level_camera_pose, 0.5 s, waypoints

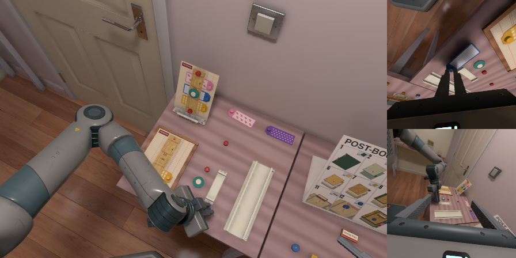R 249 619 5, -57 38 73, 69 -26 67, 128. L 48 915 177, 41 89 19, -43 0 90, 13. Base. Camera 1735, 0 89 45, 100 0 0
R562655251443538573569474567128 L512729294541589519457500590013 B500500500

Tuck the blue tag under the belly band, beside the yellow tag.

L505727323546587515461505592009
